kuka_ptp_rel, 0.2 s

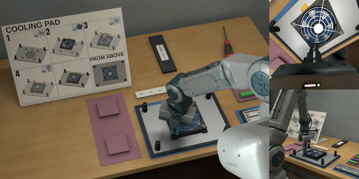R joints -22 28 19 115 -14 39 -117, 416 279 48, 0 0 -100, -21 -98 0, 7. Torso joints 453. Base. Camera -353 355 1181, 64 5 -77, 7 -100 -1

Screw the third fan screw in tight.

PTP_REL {A1 -4.35, A2 -0.56, A3 -5.39, A4 0.05, A5 4.09, A6 -0.53, A7 20.19}
GRIP(0.0)
